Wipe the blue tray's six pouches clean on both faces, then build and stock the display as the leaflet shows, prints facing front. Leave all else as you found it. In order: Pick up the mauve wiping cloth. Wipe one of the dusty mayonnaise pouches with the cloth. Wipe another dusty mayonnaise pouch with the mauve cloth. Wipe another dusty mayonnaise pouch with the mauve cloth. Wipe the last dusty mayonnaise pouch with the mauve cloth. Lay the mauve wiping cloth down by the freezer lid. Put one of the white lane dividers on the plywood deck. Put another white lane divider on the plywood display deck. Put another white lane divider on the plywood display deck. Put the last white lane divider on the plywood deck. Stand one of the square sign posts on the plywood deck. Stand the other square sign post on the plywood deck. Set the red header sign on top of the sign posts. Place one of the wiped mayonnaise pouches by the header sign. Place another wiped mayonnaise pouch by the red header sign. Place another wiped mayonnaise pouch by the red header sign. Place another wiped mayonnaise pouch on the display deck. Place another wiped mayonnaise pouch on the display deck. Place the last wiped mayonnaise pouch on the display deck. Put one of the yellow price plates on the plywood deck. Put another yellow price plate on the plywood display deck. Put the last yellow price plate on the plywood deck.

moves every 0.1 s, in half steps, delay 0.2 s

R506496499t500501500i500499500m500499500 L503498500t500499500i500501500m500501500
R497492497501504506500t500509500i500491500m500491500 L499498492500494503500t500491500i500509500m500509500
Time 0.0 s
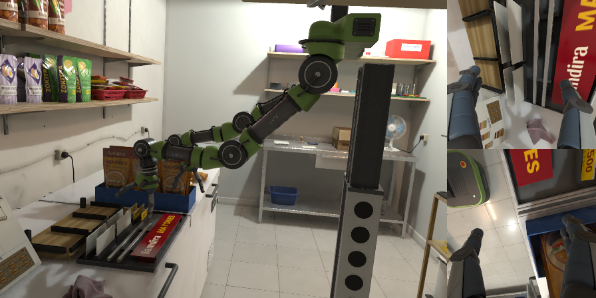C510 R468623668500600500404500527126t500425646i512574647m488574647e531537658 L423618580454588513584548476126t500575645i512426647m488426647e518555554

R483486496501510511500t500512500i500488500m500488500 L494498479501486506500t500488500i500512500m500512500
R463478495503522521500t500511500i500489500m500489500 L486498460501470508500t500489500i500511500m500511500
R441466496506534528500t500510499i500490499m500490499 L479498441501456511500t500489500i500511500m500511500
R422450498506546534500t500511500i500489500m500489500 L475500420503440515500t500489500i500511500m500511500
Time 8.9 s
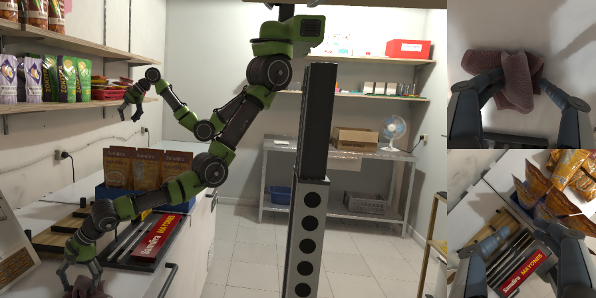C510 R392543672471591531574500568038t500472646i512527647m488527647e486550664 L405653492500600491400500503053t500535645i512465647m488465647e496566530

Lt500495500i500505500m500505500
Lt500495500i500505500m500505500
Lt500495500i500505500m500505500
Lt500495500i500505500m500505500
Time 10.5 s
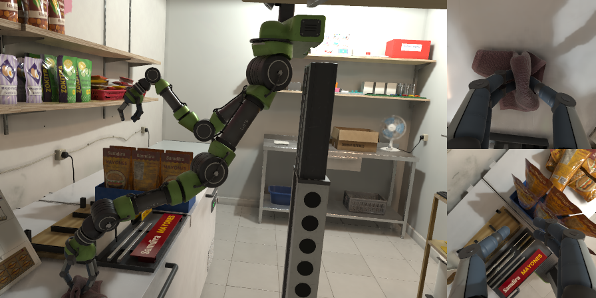C510 R392543672471591531574500568038t500472646i512527647m488527647e486550664 L404653492500600491400500503011t500515645i512487647m488487647e496566530

Lt500494499i500507499m500507499
Lt500498499i500508499m500508499
Li500508499m500508499
Li500508499m500508499
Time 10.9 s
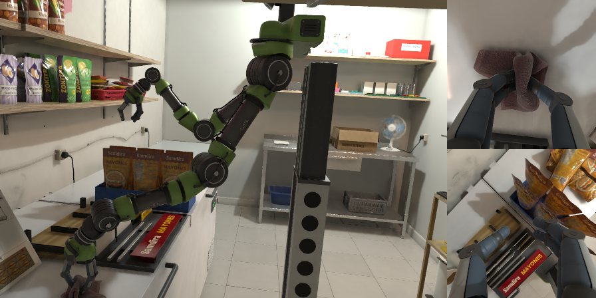C510 R392543672471591531574500568038t500472646i512527647m488527647e486550664 L404653492500600491400500503006t500514646i512490648m488490648e496566530

Li500504498m500504498
Lt500486495i500510495m500510495
Lt500478490i500516491m500516491
Lt500473486i500520489m500520489
Lt500475487
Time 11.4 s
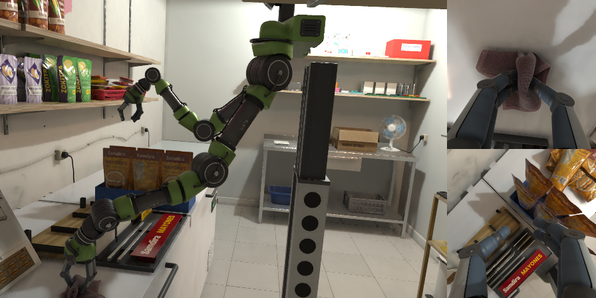C510 R392543672471591531574500568038t500472646i512527647m488527647e486550664 L404653492500600491400500503005t500515646i512493648m488493648e496566530

Li500519490m500519490
hold
hold
L503472503
L503442503
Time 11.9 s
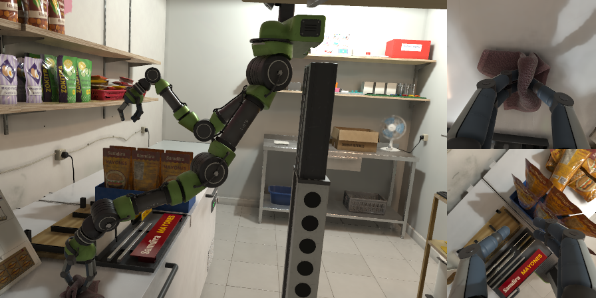C510 R392543672471591531574500568038t500472646i512527647m488527647e486550664 L404653492500600491400500503003t500514646i512494647m488494647e496566530

L502406504499502502500
L501384511497506500500
L500382534489520501500
L498398563479536501500
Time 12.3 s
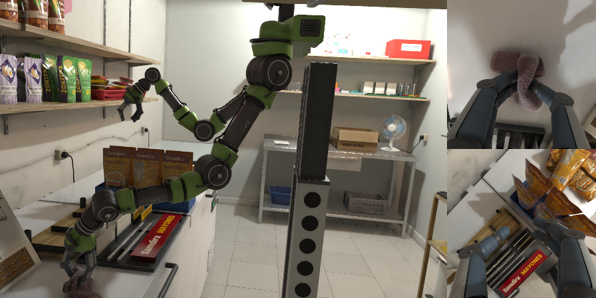C510 R392543672471591531574500568038t500472646i512527647m488527647e486550664 L404641493499600491400500505003t500514646i512494647m488494647e501569532

L497430588467552502500
L496458606462562502500
L498476612459566503500
L500482617459568505500
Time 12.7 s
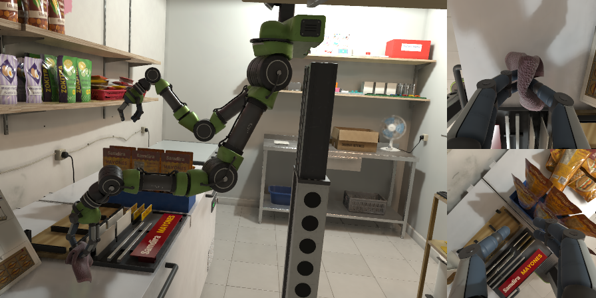C510 R392543672471591531574500568038t500472646i512527647m488527647e486550664 L403627505494597476404502529002t500514646i512494647m488495647e507573539

L503482616458568507500
L507482617460570508500
L510482617458570510500
L511480618460568511500
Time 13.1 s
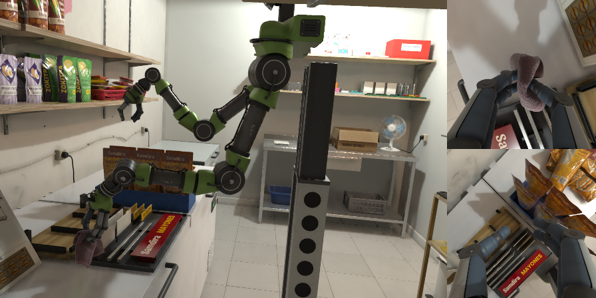C510 R392543672471591531574500568038t500472646i512527647m488527647e486550664 L403624524478588458423510563002t500514645i512494647m488495646e515576547

L516478619459568513500
L520476620460568514500
L527476621460568514500
L533476620460568517500
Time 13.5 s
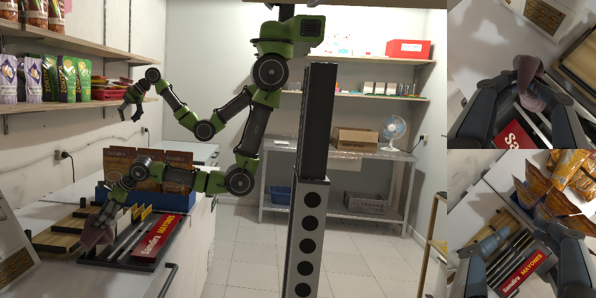C510 R392543673471591531574500568038t500472646i512527647m488527647e486550664 L405620543454575452451524584002t500514645i512494647m488496646e525579551

L539476623460568517500
L543474621461570519500
L550474622462568521500
L556474621461568522500
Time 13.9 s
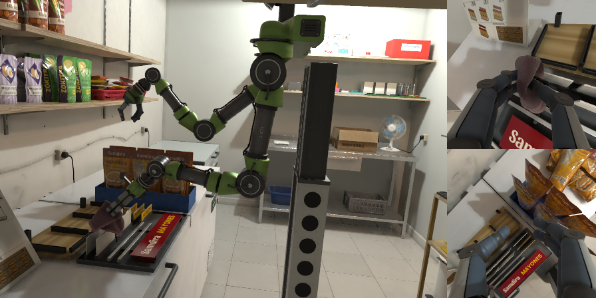C510 R392543673471591531574500568038t500472646i512527647m488527647e486550664 L410616564430559459482541589001t500514645i512494647m488496646e536580551

L563476619462568524500
L568476616464568525500
L575478611466566526500
L579478609466564526500
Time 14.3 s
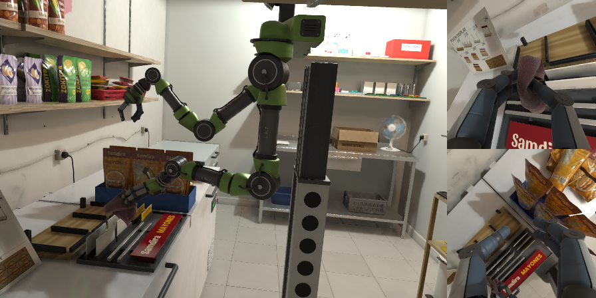C510 R392543673471591531574500568038t500472646i512527647m488527647e486550664 L419612584411541479509560580001t500514645i512494647m488496646e547580548

L585482604467564527500
L589482599469564529500
L596484594470562530500
L601484591470562530500
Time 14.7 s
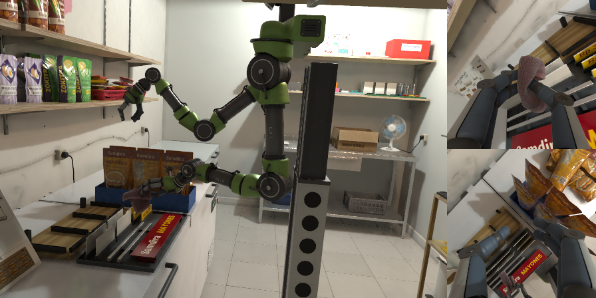C510 R392543673471591531574500568038t500472646i512527647m488527647e486550664 L432608603403525507524576560001t500514645i512494647m488497645e555579541

L606488585472562531500
L611490579472560531500
L615492571473560532500
L617494565475560534500
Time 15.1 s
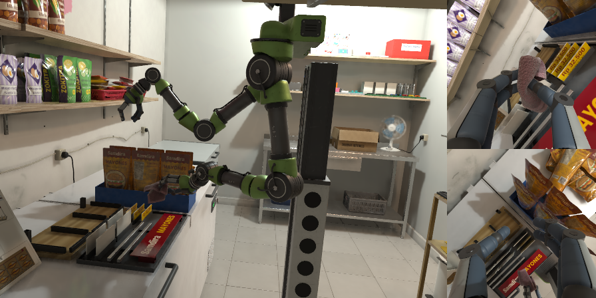C510 R392543673471591531574500568038t500472646i512527647m488527647e486550664 L449606618408512538527589537001t500514645i512494647m488497645e560576533

L619496560478560533500
L617498553478558533500
L602500543481548529500
L580500532487538523500
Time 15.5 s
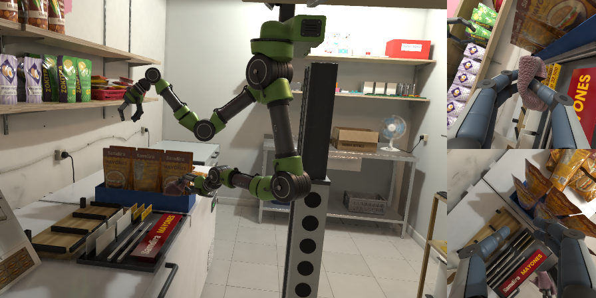C510 R392543673471591531574500568038t500472646i512527647m488527647e486550664 L469605629424503565518597516001t500514645i512494647m488497645e563574524

L549498519491522514500
L525498510
hold
L504500501499502502500
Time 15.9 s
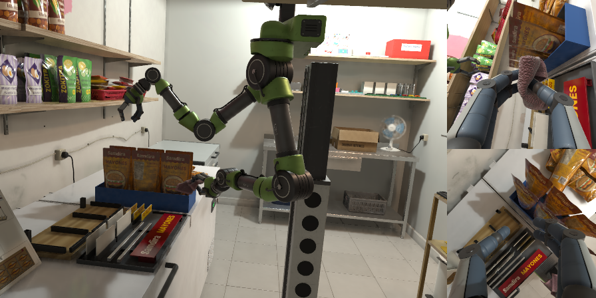C510 R392543673471591531574500568038t500472646i512527647m488527647e486550664 L479605633436500577510599508001t500514645i512494647m488497645e562572520

L503500500
hold
hold
Lm500516493
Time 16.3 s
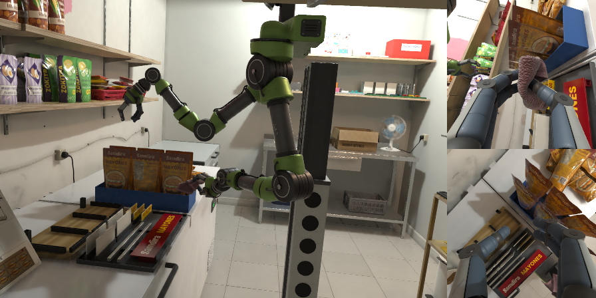C510 R392543673471591531574500568038t500472646i512527647m488527647e486550664 L480605634436500577509599507001t500514645i512494647m488497645e562572519

hold
B499497502
B497492505
L503498503 B495485508
B492479512
B490474515
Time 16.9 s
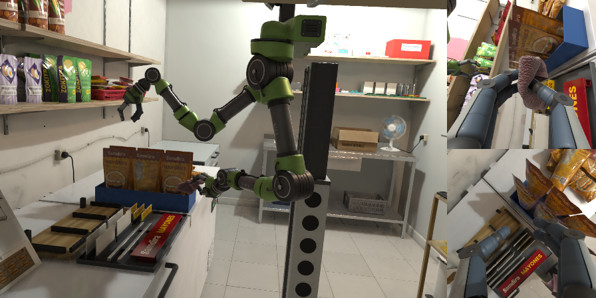C510 R393543672471590531573500569038t500472646i512527647m488527647e486550666 L480605635435500576509599508001t500514645i512494647m488497645e565572522

B489468518
B487463521
B485458525
B484453528
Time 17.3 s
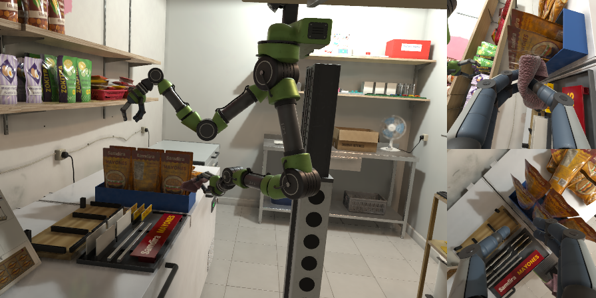C510 R395543676469590530570500572038t500472646i512527647m488527647e489550674 L485604642432500573509599508001t500514645i512494647m488497645e576572535

B483449530
Lm500516492 B481445532
B480442534
B479438536
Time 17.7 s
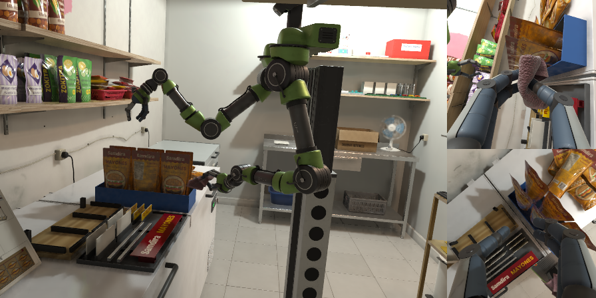C510 R399543680467590527563500578038t500472646i512527647m488527647e493550687 L491605654426500567508599509001t500514645i512494647m488497646e591572557

B479436537
B478433538
B478432539
B477431540
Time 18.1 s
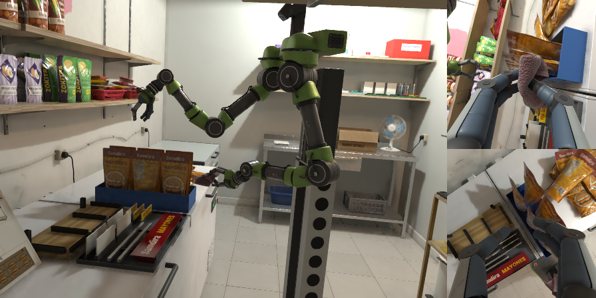C510 R403543688464590523554500584038t500472646i512527647m488527647e496550705 L498604672419500559507599510001t500514645i512494647m488497646e608572587

B477431541
B477430541
B477431540
B477432539
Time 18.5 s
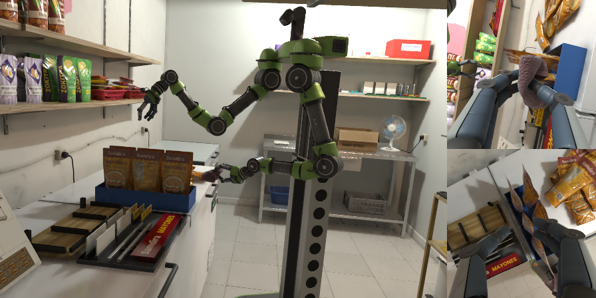C510 R407543696462591519544500590038t500472646i512527647m488527647e497550725 L502605692412500548506599510001t500513645i512494647m488497646e623572621

B478434538
B479435537
B479438536
B480441534
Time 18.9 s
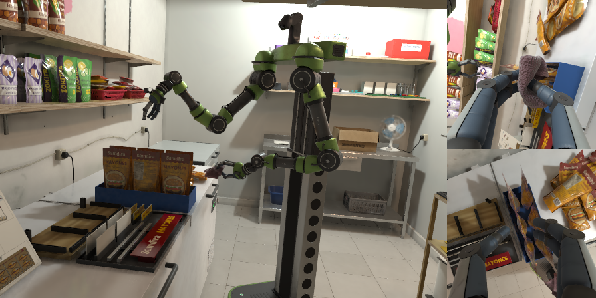C510 R410543705460591514533500594038t500472646i512527647m488527647e495550744 L505604712407500538505599511001t500513645i512494647m488496646e633572655

B481445532
B483449530
B484454528
B485458524
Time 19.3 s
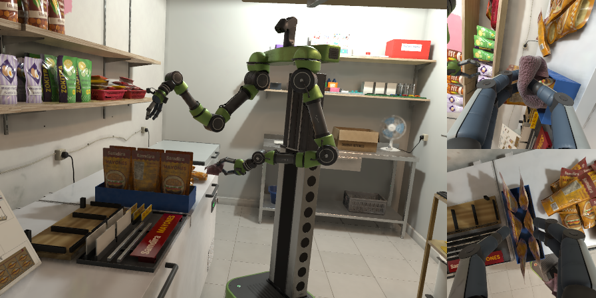C510 R411543713459591510523500597038t500472646i512527647m488527647e493550759 L505605730404500528504599511001t500513645i512494647m488496646e638572685

B487463521
B489469519
B491474516
B493480512
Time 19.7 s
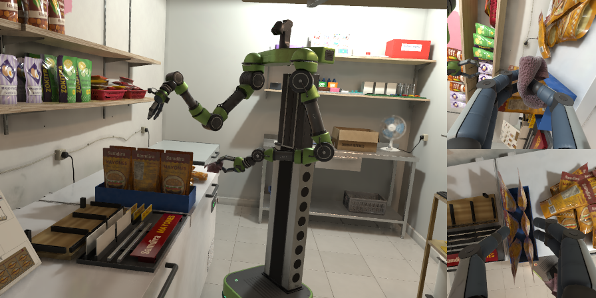C510 R411543718458591507516500599038t500472646i512527647m488527647e490550769 L504605742402500521503599511001t500513645i512494647m488496646e640572705

B495486508
B497492505
hold
hold
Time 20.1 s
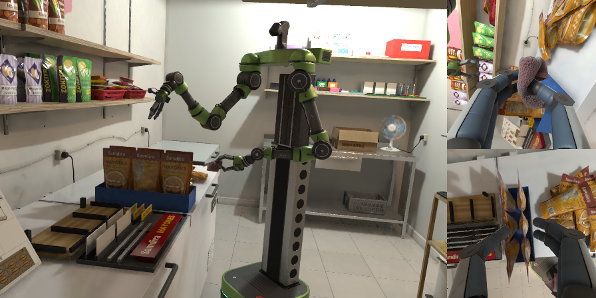C510 R411543721458591505513500599038t500472646i512527647m488527647e488550773 L503605747402500518503599511001t500513645i512494647m488496646e640572713

hold
hold
hold
hold
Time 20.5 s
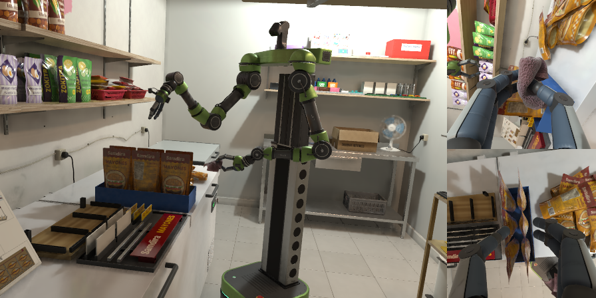C510 R412543720458591505512500599038t500472646i512527647m488527647e488550773 L503605746402500518502599512001t500513645i512494647m488496646e640572713

R502500504 L502500504
R502508501e498508499 L502510501e499510502
R503524500e498524499 L502524501e499526502
R503542500e500540500 L502542501e499542502
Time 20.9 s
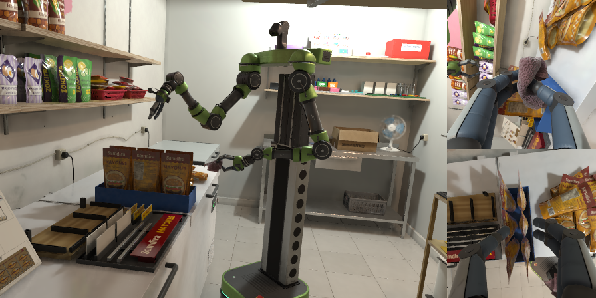C510 R411543720458591505513500599038t500472646i512527647m488527647e488550774 L503605747402500518502599512001t500513645i512494647m488496646e640573713

R502556501e502552501 L502556501e499552502
R502562501e503558503 L502562501e497556503
R500562503e502558501 L502562501e497556503
R503556503e500556500 L502558501e499556502
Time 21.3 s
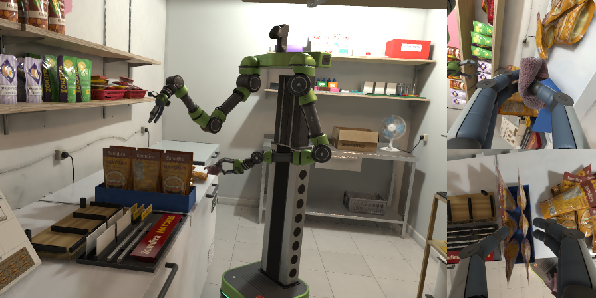C510 R412550720458591505513500599038t500472646i512527647m488527647e489558774 L503612747402500518502599512001t500513645i512494647m488496646e640580713

R503552503e500554500 L502556501e499556502
R503552503e500554500 L502554501e499556502
R502552501e498552499 L502552501e499554502
R502550501e498552499 L502550501e499554502
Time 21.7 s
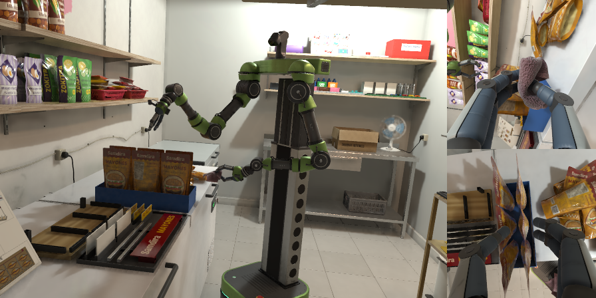C510 R412560720458591505513500599038t500472646i512527647m488527647e489568774 L503622747402500518502599512001t500513645i512494647m488496646e640589713

R502548501e497550497 L502548501e500554500
R502540501e495546496 L502542501e502554501
R502526501e495534496 L502528501e502540501
hold
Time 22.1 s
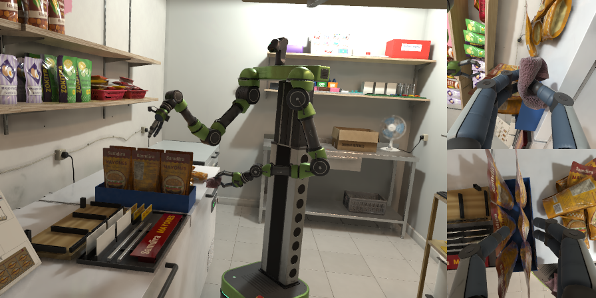C510 R411569720458591505513500599038t500472646i512527647m488527647e489576774 L503631747402500518502599512001t500513645i512494647m488496646e640598713

hold
hold
hold
hold
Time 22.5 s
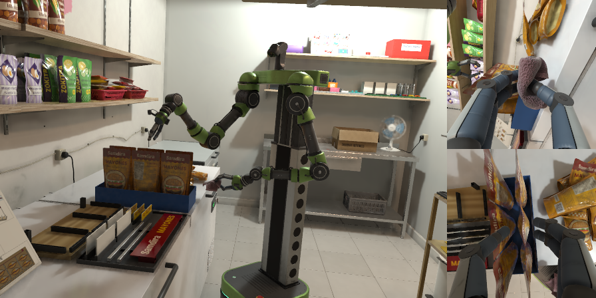C510 R411571720458590505513500599038t500472646i512527647m488527647e488578773 L503633747402500518502599512001t500513645i512494647m488496646e640601713

R502504501
R502522501
R503546500
R503572500
R503586500t500504500i500496500m500496500
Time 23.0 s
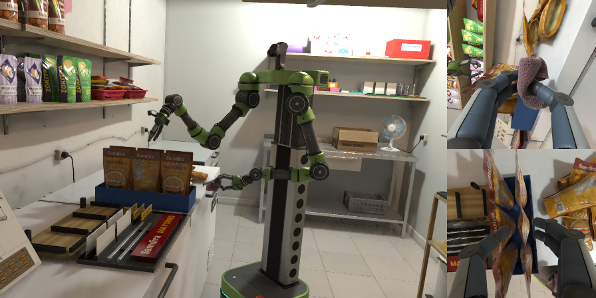C510 R411575720458591505513500599038t500472646i512527647m488527647e490580774 L503633747402500518502599512001t500513645i512494647m488496646e640601713

R503590500t500505499i500497500m500497500
R503582500t500503500
R503572500t500505499i500496499m500496499
R504562501t500509497i500492498m500492498
